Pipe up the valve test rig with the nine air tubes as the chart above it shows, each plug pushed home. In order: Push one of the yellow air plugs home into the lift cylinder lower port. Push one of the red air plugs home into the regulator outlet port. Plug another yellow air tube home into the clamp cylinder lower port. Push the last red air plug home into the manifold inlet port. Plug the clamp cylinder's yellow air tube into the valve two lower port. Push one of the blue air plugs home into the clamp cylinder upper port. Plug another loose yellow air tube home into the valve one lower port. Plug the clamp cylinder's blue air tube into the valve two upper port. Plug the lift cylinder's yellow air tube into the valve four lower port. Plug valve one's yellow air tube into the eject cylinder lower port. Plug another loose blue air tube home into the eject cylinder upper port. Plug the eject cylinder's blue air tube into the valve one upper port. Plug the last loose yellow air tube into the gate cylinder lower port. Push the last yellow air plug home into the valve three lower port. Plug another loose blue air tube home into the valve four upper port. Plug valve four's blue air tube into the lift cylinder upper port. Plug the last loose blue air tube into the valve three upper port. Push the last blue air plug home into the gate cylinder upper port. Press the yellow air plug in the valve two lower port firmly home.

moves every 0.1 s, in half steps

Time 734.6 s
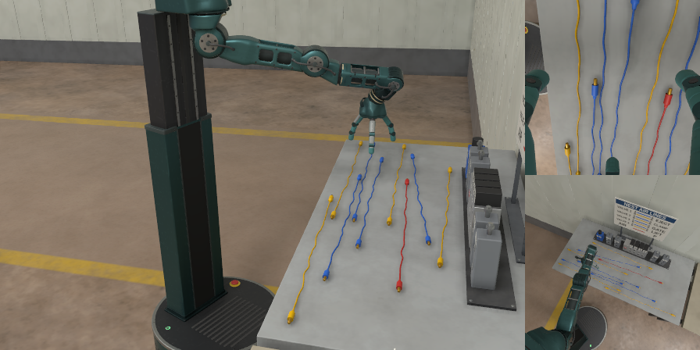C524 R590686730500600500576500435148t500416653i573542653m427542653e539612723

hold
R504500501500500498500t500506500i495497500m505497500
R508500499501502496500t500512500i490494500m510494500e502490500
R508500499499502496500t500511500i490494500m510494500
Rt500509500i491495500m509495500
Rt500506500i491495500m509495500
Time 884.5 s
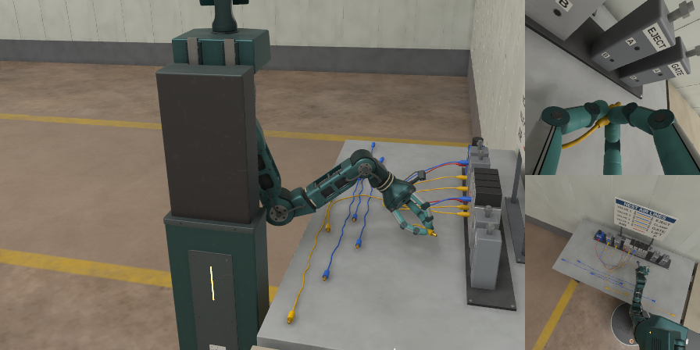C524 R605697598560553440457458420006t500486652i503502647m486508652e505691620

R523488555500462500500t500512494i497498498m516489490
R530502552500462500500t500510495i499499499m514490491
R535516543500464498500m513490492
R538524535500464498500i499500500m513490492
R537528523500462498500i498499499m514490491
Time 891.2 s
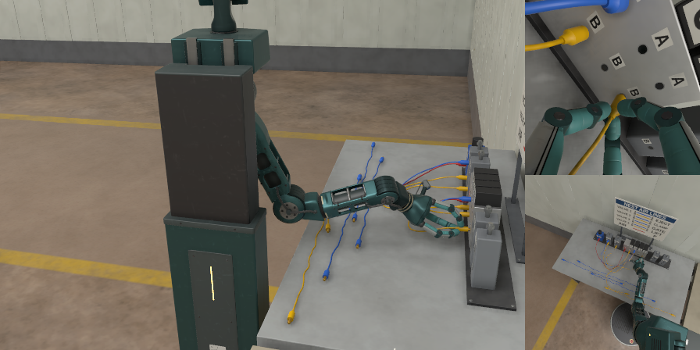C524 R630708611587541474495455411008t500489651i513508652m491505651e514687617

R525500491t500513493i480488488m516491490
R528500489i479488487m517490489
Rt500514492i478487486
R515502494t500515491m519489487
R504500499t500516491i476486485m520489486
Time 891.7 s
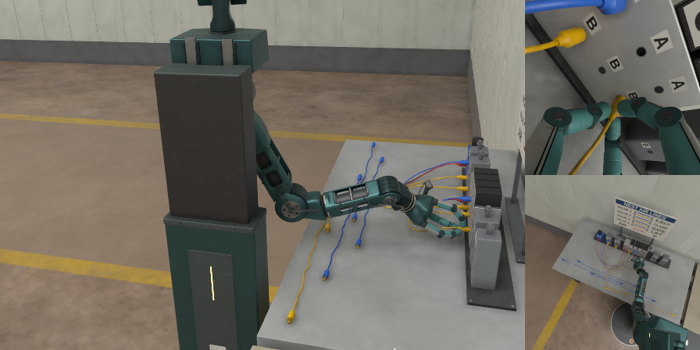C524 R631708611588541474495455411008t500489651i513508652m491505651e515687616

R494500501t500517491i475486484m521488486
R494500501t500517490i474485482m521488484
R494500501t500515491i476486484m519489486
Rt500517490i474485482m521488485
Rt500518489i473484481m522487483
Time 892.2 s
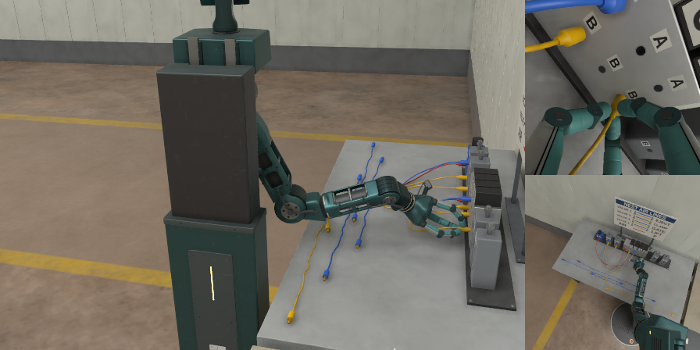C524 R631708611588541474495455411007t500489651i513508652m492505651e514687616

Rt500514492i479488486m517490488
R498500500t500505498i492496497m506496497
R500500500t500499500i501500500m499500500
Rt500499500i501501500m499501500
R500500500t500498499i501501499m499501499
R494496501t500498499i501501499m498501499
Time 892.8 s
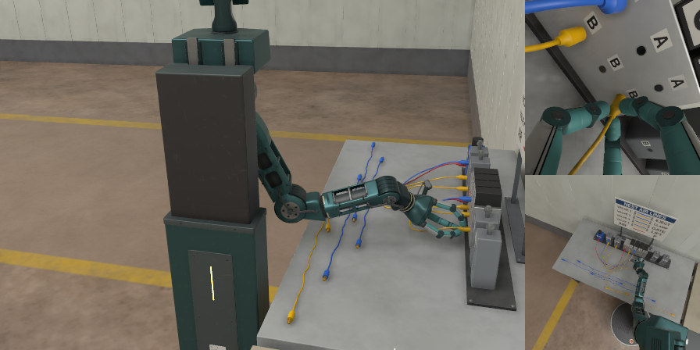C524 R630708611588541474495455411012t500487652i515509653m490506651e514687616

R483490504t500494500i504502500m494503500
R471480508t500491501i506503500m492505501
R460472513500502500500i504502500
R449462518500508500500m495503501
R441454523500516502500
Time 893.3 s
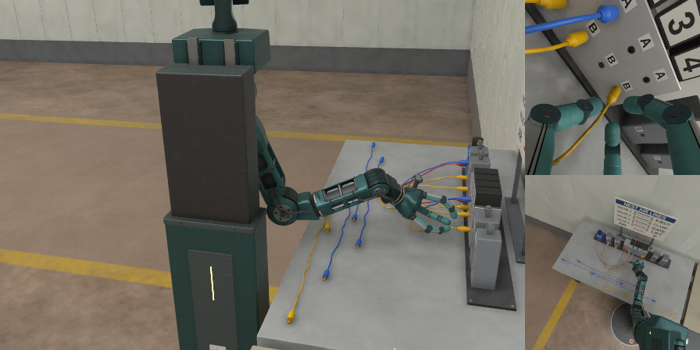C524 R624703613587541473494455411027t500478652i520512652m482510651e508690618

R429452531501522504500t500499500m498501501
R420454538503528506500
R414458543503530504500
R411464545501528504500
R408474545501526504500
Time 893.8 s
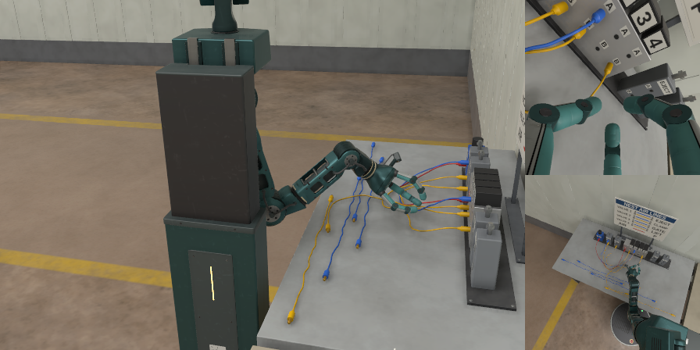C524 R601691622577545455475456414030t500477652i520512652m480512653e497693623

R408480545503526504500
R407486546503524504500
R407492548501524504500
R405500548501522504500
R405506548504522502500
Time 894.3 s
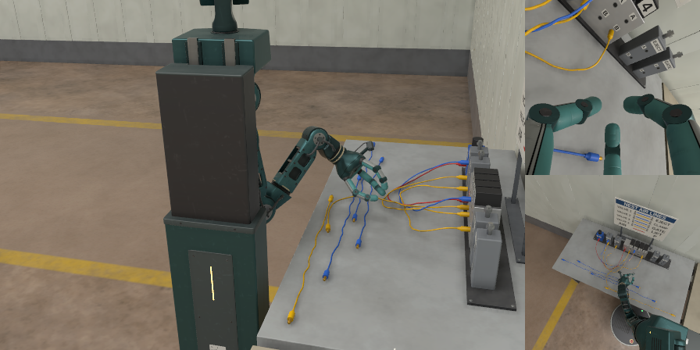C524 R579688633565549442461457419030t500477652i520512652m480512653e489694626

R407514546503524504500
R407520546503526504500
R409528547503526504500
R411536545503526504500
R422542538503526504500
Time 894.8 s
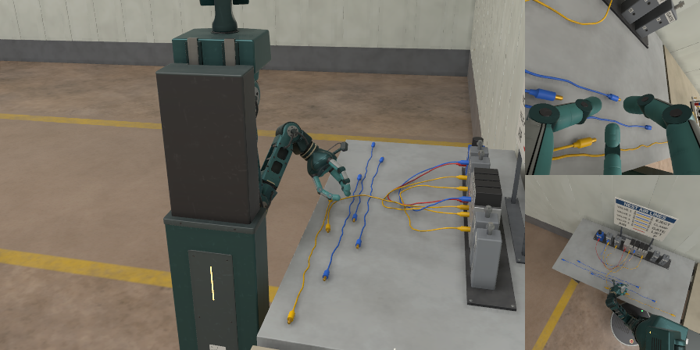C524 R552694645549553431444458429030t500477652i520512652m480512653e484694627

R433544532504526502500
R449544522504524502500
R464540513504520502500
R481532506502512502500
R492524501502506502500
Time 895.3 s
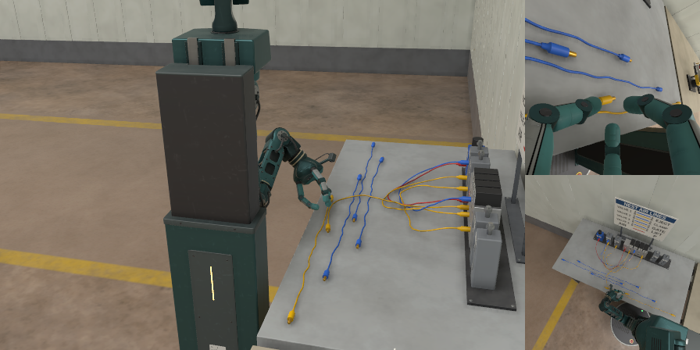C524 R539704650535555424432459439030t500477652i520512652m480512653e483694629

R498514498
hold
hold
hold
R504502486500504500500
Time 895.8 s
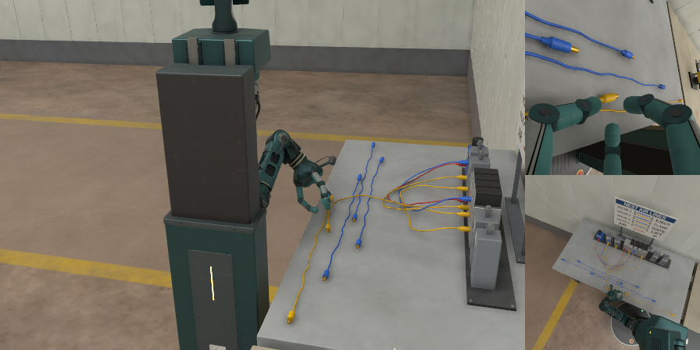C524 R539706649533556424432459439030t500477652i520512652m480512653e483694628

R510506473500508500500
R515512460500516500500
R516518454500522500500
R513528459500522500500
R510534473498516500500
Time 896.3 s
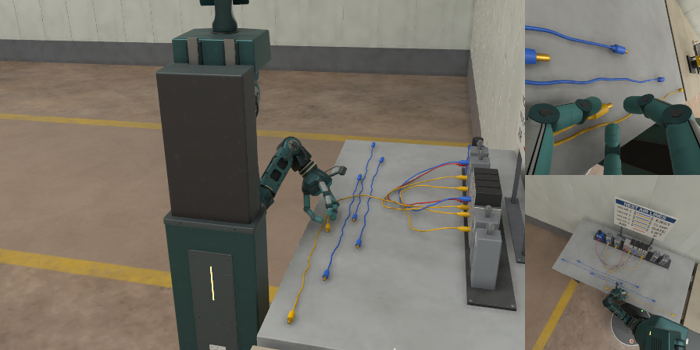C524 R542710640522556420424459450030t500477652i520512652m480512653e483694625

R506532487498508500500
R501526496t500502500i498499500m503499500
R500516500t500507500i493496500m507496500
R500510500t500504501i497498500m503498500
R502510500t500504498i494496497m506497497
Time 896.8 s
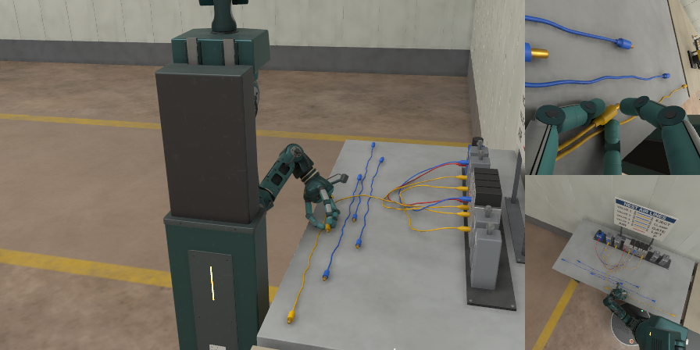C524 R542715638519555419422458453020t500482652i516509653m485509652e482694624

R502510500t500510496i487492493m512493494
Rt500515492i481489489m518490490
R502508502t500514494i485491492
Ri492496496
R502508500502500500500
hold
